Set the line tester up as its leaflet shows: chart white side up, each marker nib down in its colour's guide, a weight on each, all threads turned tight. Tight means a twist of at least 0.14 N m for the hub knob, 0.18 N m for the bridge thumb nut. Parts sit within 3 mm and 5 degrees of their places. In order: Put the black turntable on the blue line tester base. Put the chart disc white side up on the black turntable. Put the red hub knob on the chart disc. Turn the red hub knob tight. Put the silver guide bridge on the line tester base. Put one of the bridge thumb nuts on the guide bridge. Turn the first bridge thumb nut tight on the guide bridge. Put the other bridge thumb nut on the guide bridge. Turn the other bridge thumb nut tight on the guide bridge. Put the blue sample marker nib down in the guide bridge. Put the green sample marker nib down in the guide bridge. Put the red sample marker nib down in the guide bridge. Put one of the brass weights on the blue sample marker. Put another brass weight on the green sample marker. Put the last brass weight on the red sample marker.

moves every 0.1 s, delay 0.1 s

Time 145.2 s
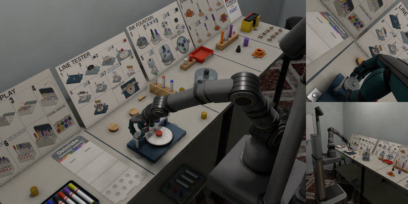C539 R484747508500600500422500563023t513521605i521556606m506557606e570662467

Rt501514496i498493498m499492496
Rt503525491i498488496m499487494
R501500501500505500500t503529488i498486495m499485494
R500500501500515500500i498485495
R500499501500524500500
R500499501500530500500
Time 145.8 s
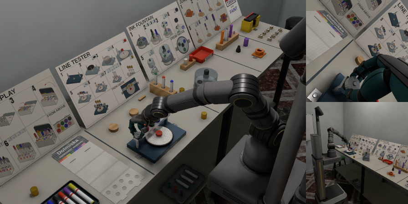C539 R485747508500600500427500568019t512523604i520555605m505555605e569663465

R500499502500531500500m500485494
R500499502500531500500
R501499502500531500500
R501499501500531500500
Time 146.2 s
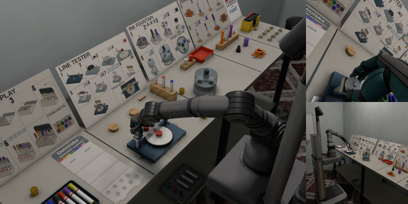C539 R484747508500600500456500590019t510523604i521554605m504555605e564671455

R501499501500532500500t508528489
R501499501500532500500
R502499501500527500500
R502499501500516500500
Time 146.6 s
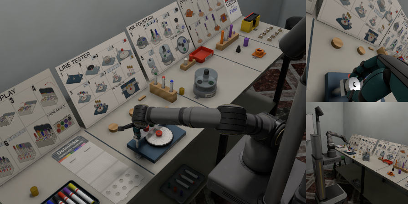C539 R484747508500600500493500600019t508524604i521553605m505556606e558679451

Rt512528489m500484493
hold
hold
Rt508516496i498492498m499491497
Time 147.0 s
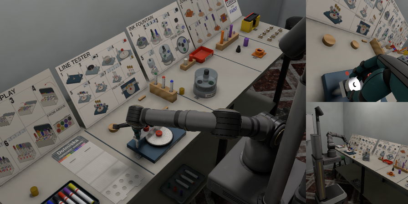C539 R484747508499600500507500600019t507523604i521553605m506556606e555682451

Rt500502500i500499500m499499500
Rt500499500i500501500m499501500
Rt500499500i500502500m500501500
Rt501498500i499502500m500502500
Rt500498500i499502500m500503500
Rt500496499i499503499m500504499
Rt500497499i500503499m500502499
